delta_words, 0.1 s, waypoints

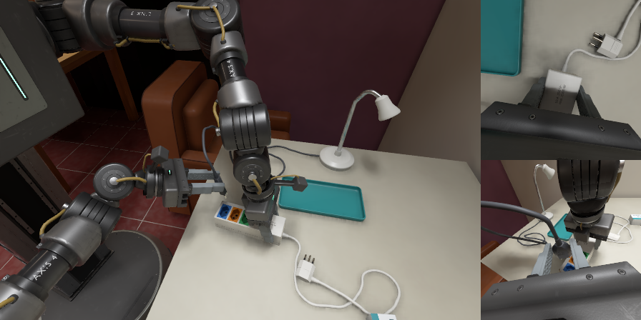R -62 427 396, 91 30 28, 31 -8 -95, 33. L 68 537 347, 25 97 -8, -30 0 -95, 56. Camera 569, -1 67 74, 100 2 0

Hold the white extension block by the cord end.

R right 6 down 8 near 6 tipaway 2 cw 12 tipleft 5 close 33 L down 1 tipaway 0 close 10
